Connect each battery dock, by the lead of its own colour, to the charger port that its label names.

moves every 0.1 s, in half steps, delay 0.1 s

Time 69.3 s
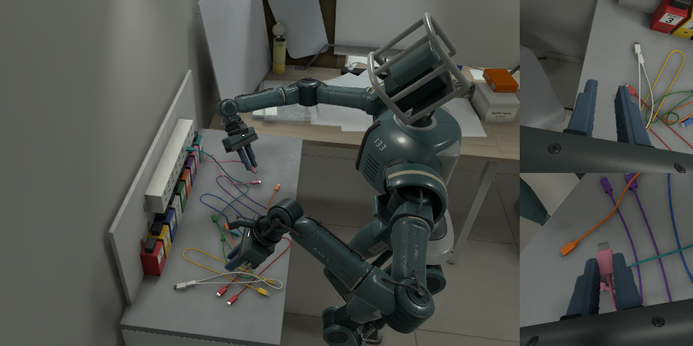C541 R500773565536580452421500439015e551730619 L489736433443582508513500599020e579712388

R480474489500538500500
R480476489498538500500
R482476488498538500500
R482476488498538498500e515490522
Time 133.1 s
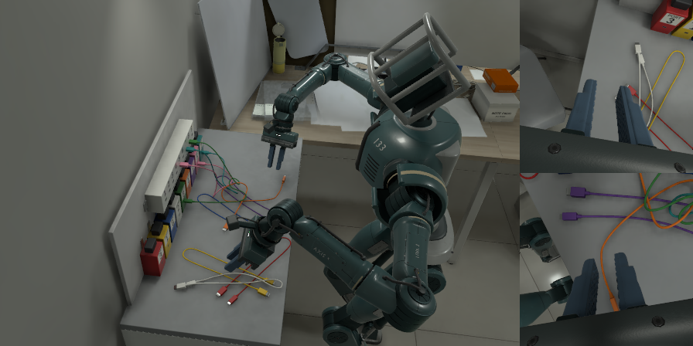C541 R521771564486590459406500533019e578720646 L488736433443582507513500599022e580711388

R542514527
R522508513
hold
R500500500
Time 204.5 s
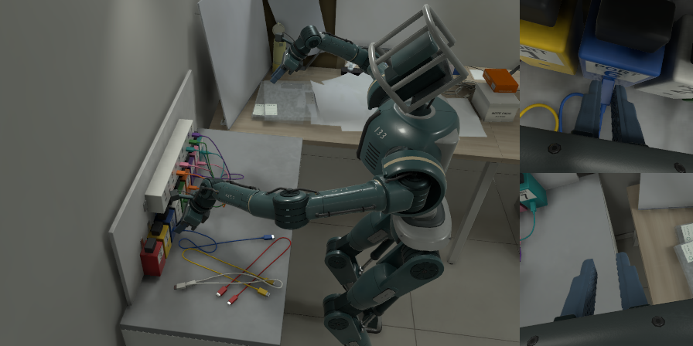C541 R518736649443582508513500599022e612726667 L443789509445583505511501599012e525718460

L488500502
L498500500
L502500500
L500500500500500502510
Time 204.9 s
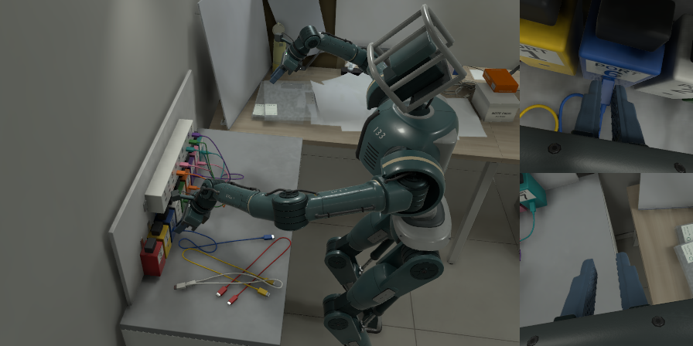C541 R518736649443582508514500599022e612726667 L443789509443582506511501599012e525717458

L500498500500500500507
hold
hold
hold
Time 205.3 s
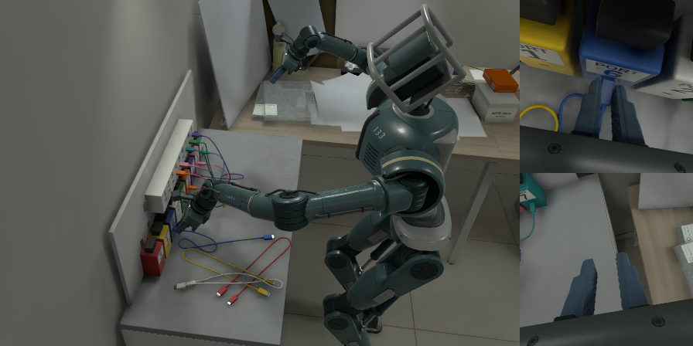C541 R518736649443582508513500599022e612726667 L443789509443582506511501599015e525717458

L500500500
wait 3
L512488498500500500505
L526476497
L544466496500506500500e513464460
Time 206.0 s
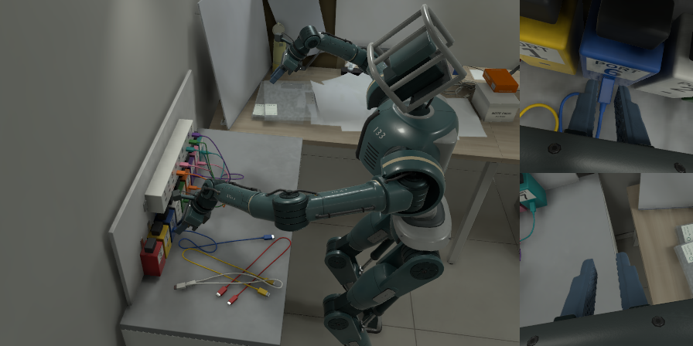C541 R518736649443582508513500599022e612726667 L444787509443582506511501599024e526715456

L558466496500514500500e519462447
L556474497500526500500e521470447
L544488498500534500500
L534496500500538500500
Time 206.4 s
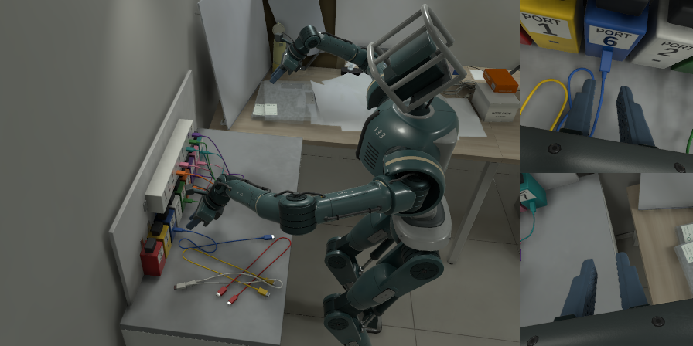C541 R518736649443582508513500599022e612727667 L455781508444582513525501597024e530709445

L528498500500538498500
L526500501500538498500
L526500501502540500500
L526500499502540500500
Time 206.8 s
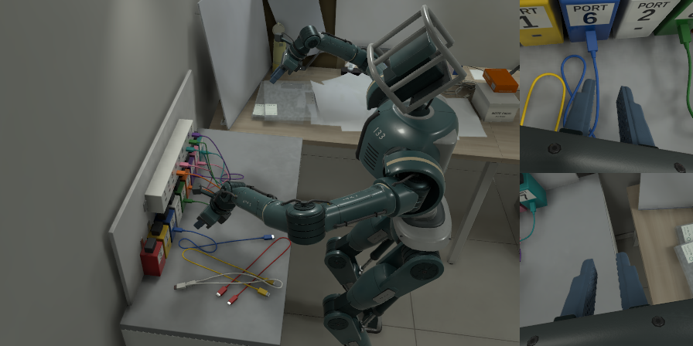C541 R518736649443582508513500599022e611727667 L462781508450582528551501586024e534709438

L528500500500538500500
L526500501500538500500
L526500501500538500500
L526500499500540500500
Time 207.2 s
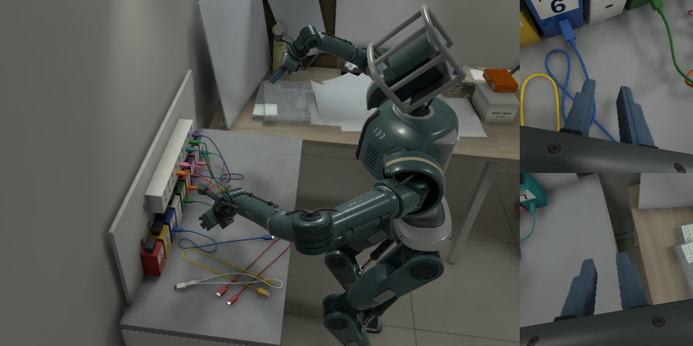C541 R518736649443582508513500599022e611727667 L467781508460582541573501569024e537711433

L526500501500540500500e508514487
L526500499500538500500e507514489
L526500501500540500500e505516491
L526502501500540500500
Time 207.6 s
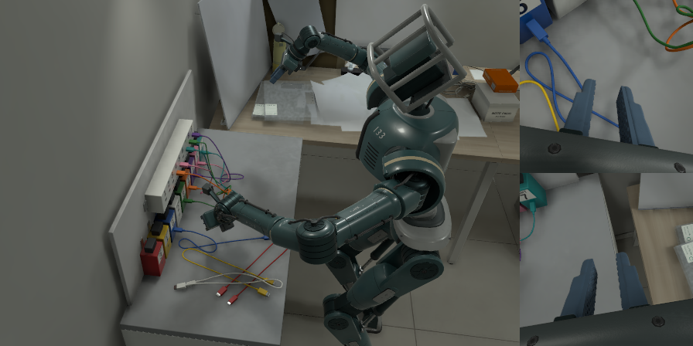C541 R518736649443582508513500599022e612726667 L473781508473582551589501546024e539714430

L526500501500538500500
L526500501500538500500
L526500501500540500500
L526500501500540500500
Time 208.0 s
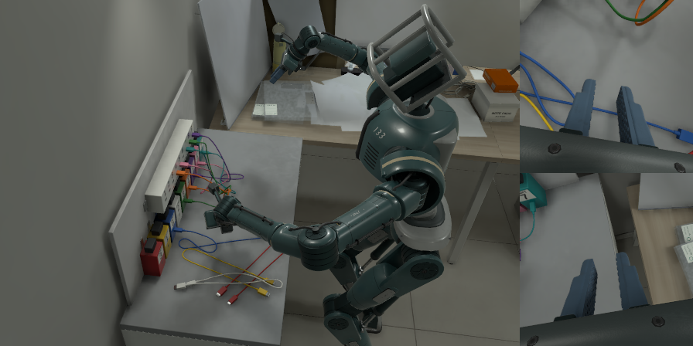C541 R518736649443582508513500599022e612726667 L478781508487582556598501522024e540717429

L526500501500538500500
L526502501500538500500
L526500501500538500500e490502513
L526500501500538500500
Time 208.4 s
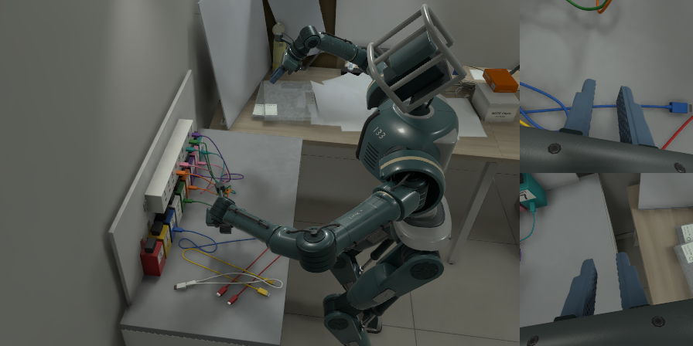C541 R518736649443582508513500599022e612726667 L484781508503582557600501494024e539720431

L526500501500538500500
L528502500500538500500
L526500499500538500500
L526500501500538500500
